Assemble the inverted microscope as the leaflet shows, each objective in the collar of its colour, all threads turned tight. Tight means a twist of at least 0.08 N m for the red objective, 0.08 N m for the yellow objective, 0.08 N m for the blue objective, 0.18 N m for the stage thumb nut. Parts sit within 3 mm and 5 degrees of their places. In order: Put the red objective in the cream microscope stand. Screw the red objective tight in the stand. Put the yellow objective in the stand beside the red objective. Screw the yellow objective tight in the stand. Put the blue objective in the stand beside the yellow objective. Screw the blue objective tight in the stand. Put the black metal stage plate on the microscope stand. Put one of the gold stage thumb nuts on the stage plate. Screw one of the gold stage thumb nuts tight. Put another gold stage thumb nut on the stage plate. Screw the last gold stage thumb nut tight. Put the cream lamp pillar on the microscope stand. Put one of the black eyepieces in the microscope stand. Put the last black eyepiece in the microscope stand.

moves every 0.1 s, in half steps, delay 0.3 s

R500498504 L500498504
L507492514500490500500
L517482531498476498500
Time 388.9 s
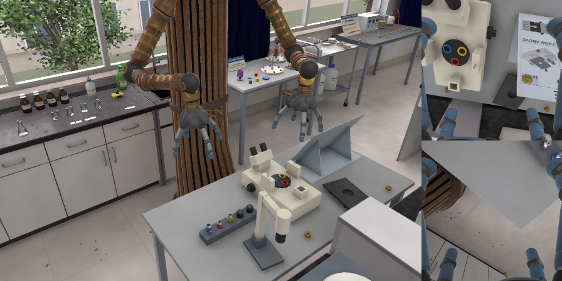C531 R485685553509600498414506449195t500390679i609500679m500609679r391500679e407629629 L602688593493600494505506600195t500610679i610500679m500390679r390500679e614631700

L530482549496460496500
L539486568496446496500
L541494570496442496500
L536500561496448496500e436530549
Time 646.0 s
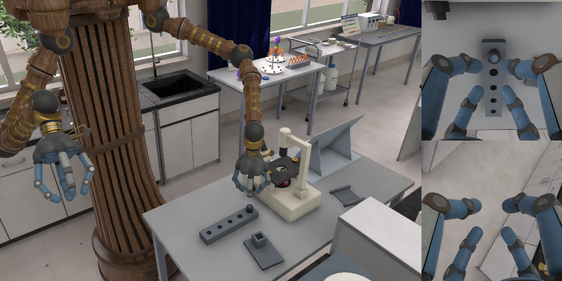C531 R400647430534571438418490444050t500465679i535500679m500535679r465500679e303658518 L541729525499600499598501481045t500533679i533500679m500468678r467500679e533612620

hold
hold
hold
hold
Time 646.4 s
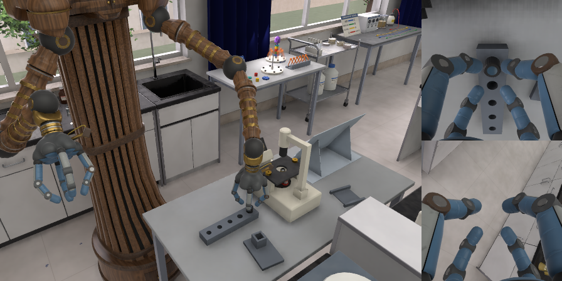C531 R400648430534571438418490444050t500465679i535500679m500535679r465500679e303658518 L541742524498600501598502481045t500533679i533500679m500468678r467500679e526620614

hold
L502514504
L502530504500500498500
L502536504
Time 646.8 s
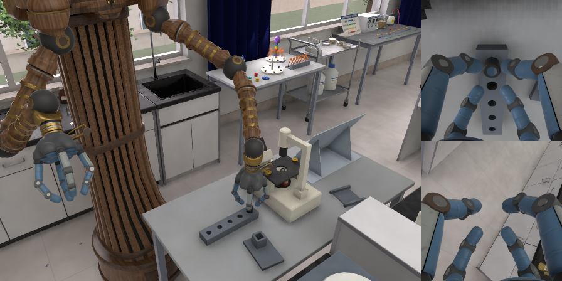C531 R400648430534571438418490444050t500465679i535500679m500535679r465500679e303658518 L541742524499600500598501481045t500533679i533500679m500468678r467500679e526620614

L502530504498500498500t500496500i497500500m500502501r503500500
L500520504t500494500i495500500m500504501r505500500
L500508504t500494500i495500500m500505500r505500500
Lt500494500i494500500m500506500r505500500
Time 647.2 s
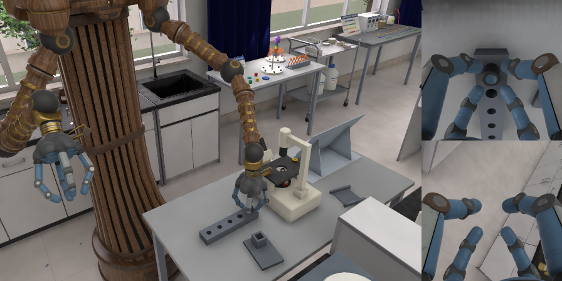C531 R400648430534571438418490444050t500465679i535500679m500535679r465500679e303658518 L541749524500600500598500481044t500532679i532500679m500468679r468500679e523625612

Lt500494500i494500500m500506500r505500500
Lt500494500i494500500m500506500r506500500
Lt500494500i494500500m500506500r506500500
L500494504t500499499i499500499m500501499r506500500
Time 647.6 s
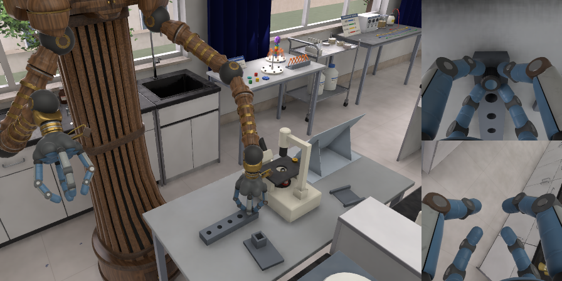C531 R400647430534571438418490444050t500465679i535500679m500535679r465500679e303658518 L541751524500600500598500481031t500525679i527500679m500474679r473500679e522626612

L498472504t500495497i494500497m500506497r504500498
L500446504t500490495i487500493m500514493r510500494e524466509
L500428508498500498500t500488494i484500492m501516492r513500492e535454519
L499418516496500498500t500488494i483500492m501518491r514500492e541450534
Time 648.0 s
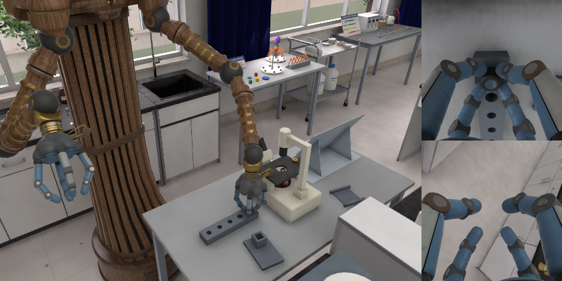C531 R400648430534571438418490444050t500465679i535500679m500535679r465500679e303658518 L541748524500600500598500481027t500522680i524500680m500475680r477500680e524624613

L499404528494500496500t500488494i482500491m501519490r516500492e548444554
L501390536492500496500t500487493i480500490m501521489r517500491e551432570
L500386540490500496500e547430574
L500388544488500494500e541432576
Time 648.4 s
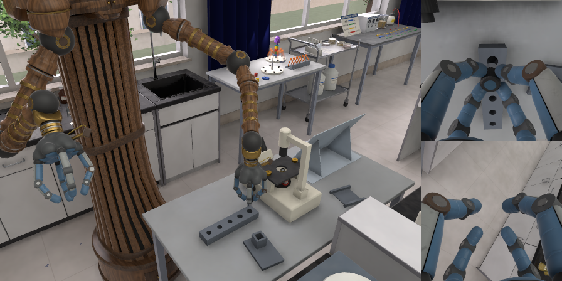C531 R400648430534571438418490444050t500465679i535500679m500535679r465500679e303659518 L541734526503600497598497481025t500521679i523500679m499476680r478500679e531616619

L500400558484500489500
L499418576480500487500
L500444600479500485500
L499466616475500483500
